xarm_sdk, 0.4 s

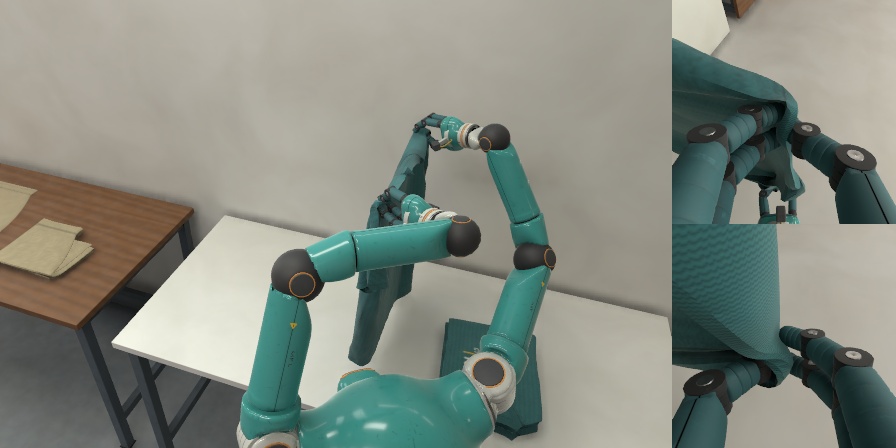R 627 -311 680, 89 35 -29, 19 28 94, 0, tips 0 -8 146, 12 4 148, -12 4 147. L 339 -97 677, 94 25 -25, 18 25 95, 0, tips 0 4 147, 12 -7 147, -12 -6 148. Base. Camera -535 283 1319, 77 -24 -60, -28 -96 2
right.set_servo_cartesian([627.2, -311.4, 680.0, 107.1, 10.6, 114.8])
right.set_gripper_position(0)
right.move_thumb(0.0, -8.2, 146.4)
right.move_index(11.5, 3.9, 148.2)
right.move_middle(-11.5, 3.5, 146.7)
left.set_servo_cartesian([339.4, -97.3, 677.0, 104.5, 10.9, 107.8])
left.set_gripper_position(0)
left.move_thumb(0.0, 4.1, 146.6)
left.move_index(11.5, -6.6, 147.2)
left.move_middle(-11.5, -5.7, 148.4)
base.move(0.0, 0.0, 0.0)

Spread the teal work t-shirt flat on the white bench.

right.set_servo_cartesian([627.5, -310.8, 680.3, 107.0, 10.7, 114.9])
right.move_thumb(0.0, 9.4, 137.6)
right.move_index(11.5, -12.2, 140.3)
right.move_middle(-11.5, -8.1, 141.2)
left.set_servo_cartesian([337.7, -98.3, 677.2, 104.3, 11.0, 107.7])
left.move_thumb(0.0, -13.7, 137.2)
left.move_index(11.5, 7.4, 140.8)
left.move_middle(-11.5, 10.2, 140.9)
base.move(0.0, 0.1, 0.0)
